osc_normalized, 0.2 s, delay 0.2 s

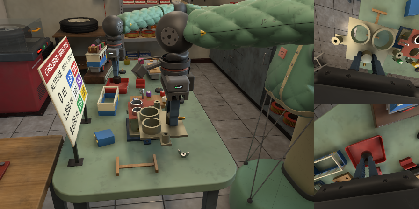R 912 -100 81, 0 0 -100, -21 -98 0, 12. L 751 474 172, 0 0 -100, 2 -100 0, 30. Base. Camera 854 1017 496, -10 -88 -46, -99 11 1

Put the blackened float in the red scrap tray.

[-0.001, -0.004, -0.062, 0.009, -0.006, 0.000, 1.00, 0.003, 0.000, -0.002, 0.000, 0.000, 0.000, 0.64, 0.000, 0.000, 0.000]
